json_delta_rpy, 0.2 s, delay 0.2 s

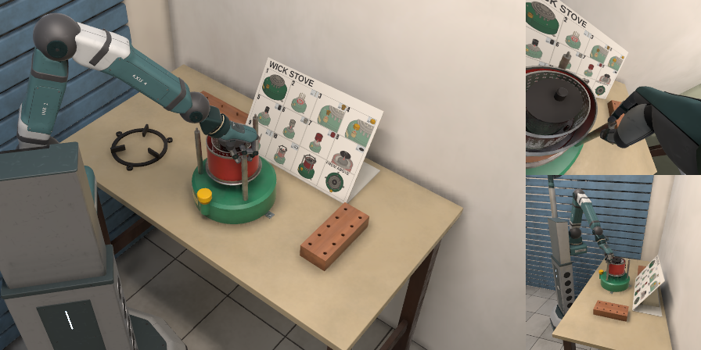R 89 -503 237, 0 -4 -100, 3 -100 4, 6, tips 16 31 125, 16 62 126, 7 44 69. Base. Camera -1178 -327 1427, 70 -13 -70, -18 -98 0

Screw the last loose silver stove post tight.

{"arm": {"grip": 0.01, "thumb": {"thumb_x": -6.4, "thumb_y": 5.2, "thumb_z": -0.5}, "index": {"index_x": 5.3, "index_y": -4.7, "index_z": -0.5}}}
